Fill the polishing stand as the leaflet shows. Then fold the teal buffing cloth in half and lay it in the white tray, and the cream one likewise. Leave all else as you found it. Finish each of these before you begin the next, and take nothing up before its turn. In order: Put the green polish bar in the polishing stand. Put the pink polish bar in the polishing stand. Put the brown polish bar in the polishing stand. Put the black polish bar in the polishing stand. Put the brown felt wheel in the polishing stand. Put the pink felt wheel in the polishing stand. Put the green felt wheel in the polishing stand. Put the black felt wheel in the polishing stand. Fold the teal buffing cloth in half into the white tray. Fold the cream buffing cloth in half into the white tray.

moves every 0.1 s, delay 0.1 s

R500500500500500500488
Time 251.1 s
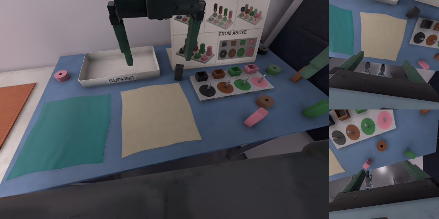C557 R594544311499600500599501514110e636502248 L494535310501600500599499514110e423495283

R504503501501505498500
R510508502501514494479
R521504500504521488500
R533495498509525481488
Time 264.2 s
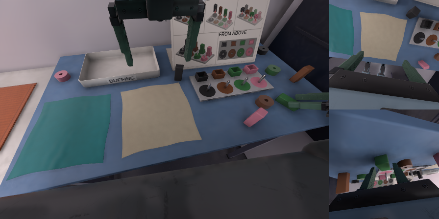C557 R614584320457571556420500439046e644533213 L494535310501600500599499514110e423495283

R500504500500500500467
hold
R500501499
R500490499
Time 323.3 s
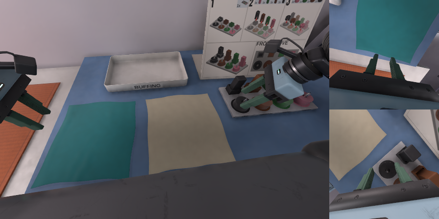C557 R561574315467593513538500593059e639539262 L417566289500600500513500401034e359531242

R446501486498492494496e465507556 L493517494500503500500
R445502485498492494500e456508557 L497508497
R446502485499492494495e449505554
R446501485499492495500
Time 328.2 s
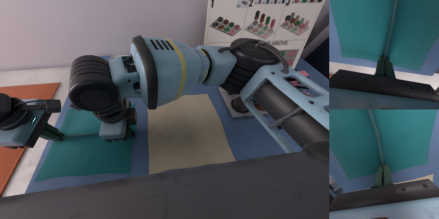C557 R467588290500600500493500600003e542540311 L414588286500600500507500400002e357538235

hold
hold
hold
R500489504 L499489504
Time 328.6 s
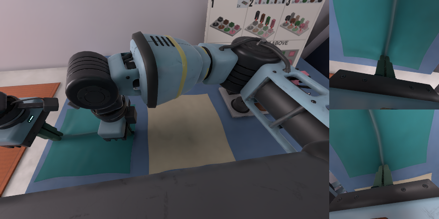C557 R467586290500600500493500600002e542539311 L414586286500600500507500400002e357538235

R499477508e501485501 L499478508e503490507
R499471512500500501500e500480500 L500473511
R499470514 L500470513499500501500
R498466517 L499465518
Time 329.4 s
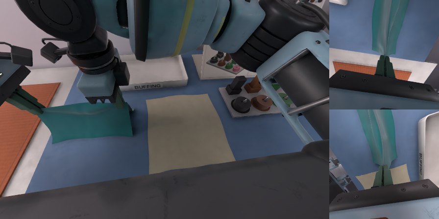C557 R467561301499600500493500600002e543522310 L413561297500600499507499400002e361529246

R504455522e502463490 L505456521e515462514
R505463517e502469490 L505463517e514467510
R504474512e501479492 L504474512e511479508
R502487506 L502487506
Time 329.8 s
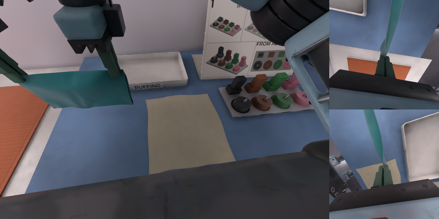C557 R468542310499600499493501600002e544506306 L415543306500600499507499400002e367514252

R500496502 L500496502
hold
hold
hold
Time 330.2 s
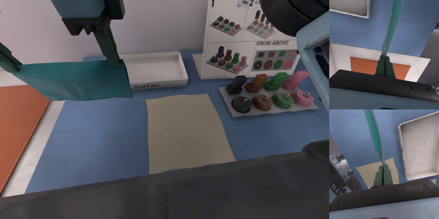C557 R469539312499600500493500600002e544504305 L415539308500600499507499400002e369512254

hold
hold
hold
hold
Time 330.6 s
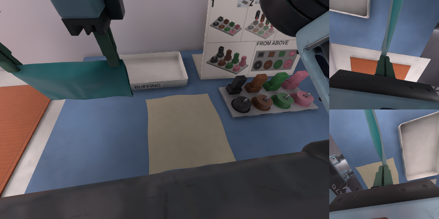C557 R469539312499600500493500600002e544504305 L415539307500600499507499400002e369512254

hold
hold
hold
hold
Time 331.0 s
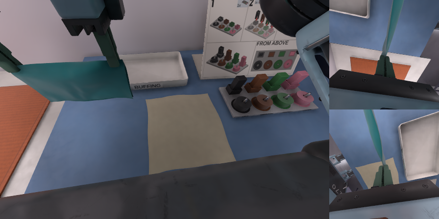C557 R469539312499600500493500600002e544504305 L415539307500600499507499400002e369512254

hold
R509501512503500500500 L509501512503499500500
R519502526506499500500 L519502525506499500500
R528504538508499501500 L528503536509499501500
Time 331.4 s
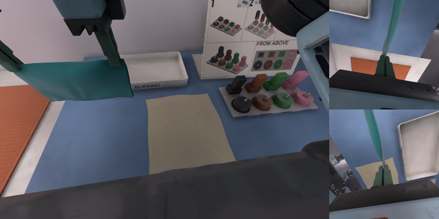C557 R470539314500600502493498600002e545504305 L417539310500600501508501400002e370512255

R532505545510499501500 L532504543511499501500
R533504547511499501500e531502504 L534504546511499501500e526494527
R533503548511499501500e531501502 L534504546512499501500e529494527
R534503547511499500500 L534503546512499501500e529496525
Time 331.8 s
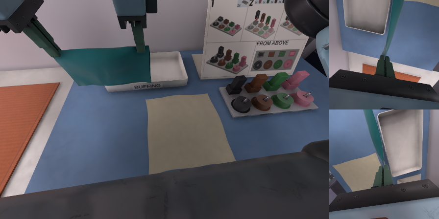C557 R481541329498599513491487599002e558506307 L428540324499599513509513401002e379510267

R533503547512499500500 L534504546512499501500
R529504547512499501500 L531505545513499501500
R525506545512499501500 L526506544513499501500
R518509541509500501500 L518508542509499500500
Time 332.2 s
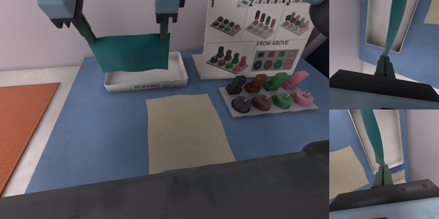C557 R497542353496595532490468594002e569508308 L444542347496595532510532406002e393509278

R510511538506500501500 L511511539506500500500e523506515
R503513537505500500500 L504514538505500501500e519507511
R499514536505500500500 L499515537505500501500e518508511
R496516536505500501500 L496516536505500500500
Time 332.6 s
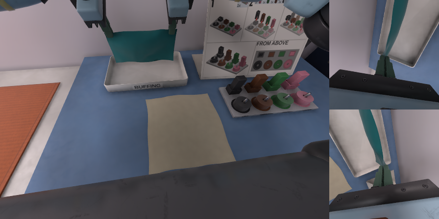C557 R502547371496591541490459590002e571513309 L450547365495591541510541409002e403512285

R496517532504500501500 L496517532505500500500
R497520516e493507502 L497521517
R498523499499500500500e502507501 L499524500499500500500
R501524485494500499500 L500524485494500499500
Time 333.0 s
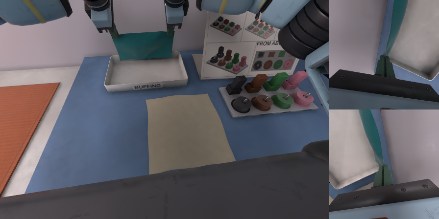C557 R501555383495589545490454588002e565517311 L449555377495589546510546412002e409517288

R502525477489500499500 L502525477489500499500
R503526473487500499500 L503525474487500499500
R503527472487500499500 L503526473487500499500
R503526472487500498500 L503526473487500499500e495508499
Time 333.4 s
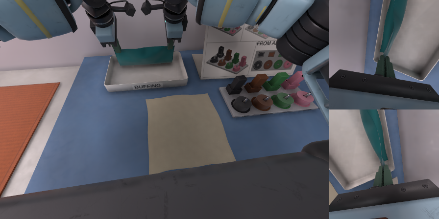C557 R502566374496594533489466594002e568522312 L450566368496594533511534406002e406521288

R503525472487500498500 L503526473487500498500e496509500
R503525473487500499500 L503526472487500498500e496510500
R503526473487500499500 L503525473487500499500
R503523475488500499500 L502523475488500499500
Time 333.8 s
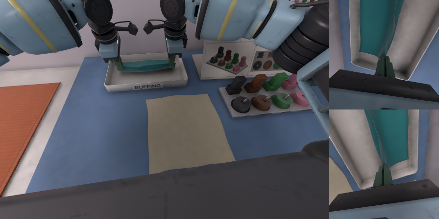C557 R504578362499599515489485598002e570528312 L451578357499599515511515402002e404527288

R502520478489500498510 L502521478489500499510
R501510484 L501510484
R501502489498500500515 L501502489498500500514
R502496492 L501496492
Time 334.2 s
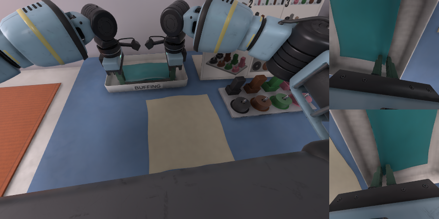C557 R505587353501600501489499599012e571533313 L452587347500600501511501401012e402531288

R501494493 L501493493
R500495496 L500495496
L500498499
hold
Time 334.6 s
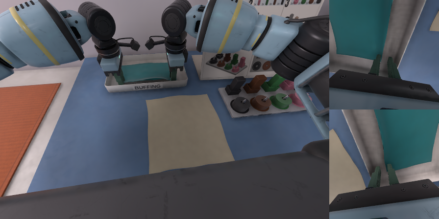C557 R505585350500600500489500599020e573532313 L452585345500600501511501401020e400531287

hold
R500487500 L500487500
R501474498 L501474498
R507471491 L507471490
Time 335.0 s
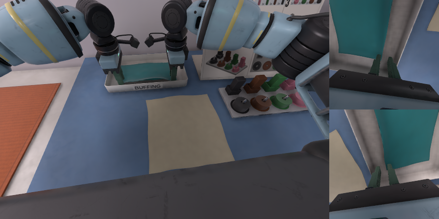C557 R505581350500600500489500599020e573531312 L452581344500600500511500401020e401530287

R514476480500500500505 L514477480500499500505
R523487468 L522488467e496490497
R530498458499499500507 L529498457500500500508e495493497
R533504453e543499486 L532503453499500500500
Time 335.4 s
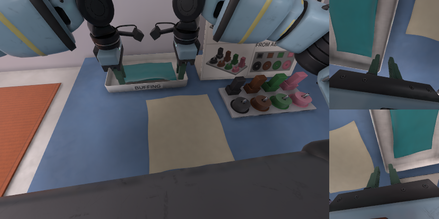C557 R513573340500600501488499599029e582527310 L460573333500600501512501401029e400525286

R533505452 L532504453
R532504452 L531504452
R532504453499500500504 L531504452499499499504
R532504454 L531503454
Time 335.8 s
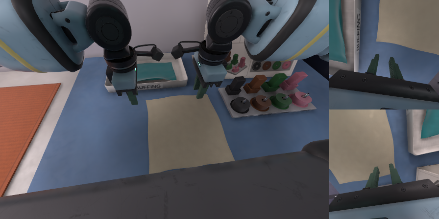C557 R527574319500600501488499599033e601527303 L474575313500600501512501401033e401524286

R531503456499499499500e533500478 L530503456e518496508
R524503465 L524503465e517495506
R516502476 L516502476e512496504
R508502487 L508501488e509500503
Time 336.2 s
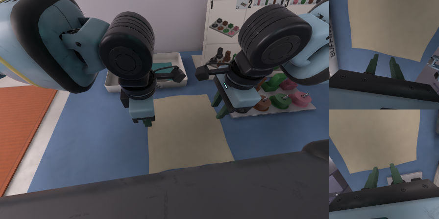C557 R538575304500600501487499599033e614528294 L484576297500600500513500401033e408523289

R503501495499500500500 L503501496e504500501
Le501499500
hold
L500499500
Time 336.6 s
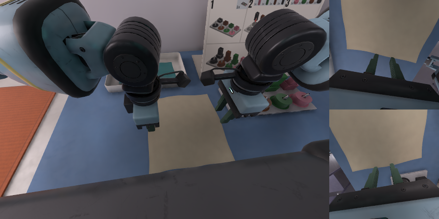C557 R540576300500600500487500599033e617528292 L487576294501600500513500401033e410522290

hold
hold
R501511500 L500511500
R501521500 L501521500500500501500
R501523501 L502523500
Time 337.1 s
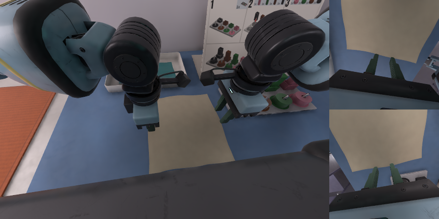C557 R540577301500600500487500599033e617529292 L487578294501600500513500401033e410523290

R502520501 L502520500
R501515500 L500516499
R500511499 L500511500
R500510499 L500509500
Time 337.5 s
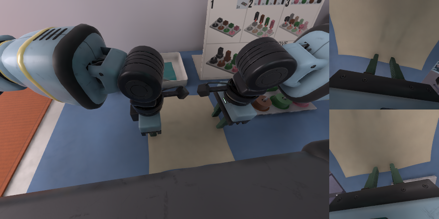C557 R541586301500600500487500599033e618534292 L488586293500600500513500401033e411528291

R500509500 L500508500
L500506500
R500505501499500501490 L500506500500500500490
R500505500499500501490 L500506500500500500490
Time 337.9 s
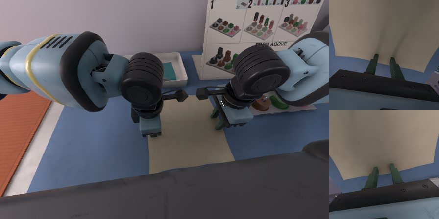C557 R541589301500600501487500599033e618535292 L488588294500600500513500401033e411529292

R500505500500500500490
R500505500499500500496 L499506502499500500497
R500505500499500500500
L500506501500500500500
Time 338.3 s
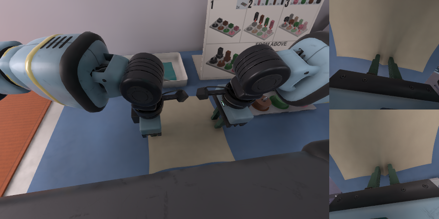C557 R541589301500600500487500599022e618535292 L488588294500600500513500401023e411529292

R500505500499500500492 L500506500500500500490
R500506500 L500507500500500500490
R500506500499500500493 L499507501500500500494
L499506501
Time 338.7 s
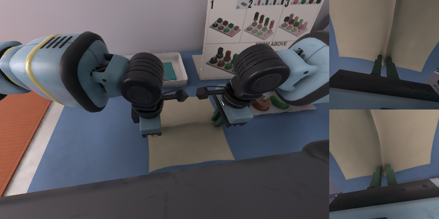C557 R541589301500600500487500599015e618535292 L488588294500600500513500401014e411529292

R500505500 L499505501499500500493
R500504500
L500504501
R500503500
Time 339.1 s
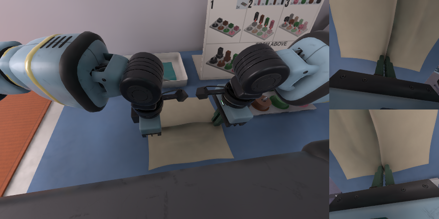C557 R541588301500600500487500599007e618535292 L488588294500600500513500401004e411529291

L500503501500500500495
R500502499500500500495 L500502501
R500499499 L500500500
R500496500 L500496500
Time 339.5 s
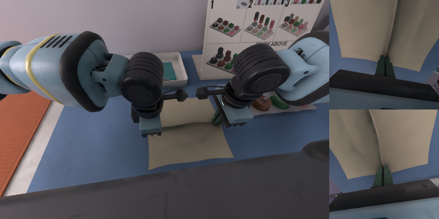C557 R541588301500600500487500599003e618535292 L488588294500600500513500401002e411529291

R500494500 L500494500
hold
hold
hold
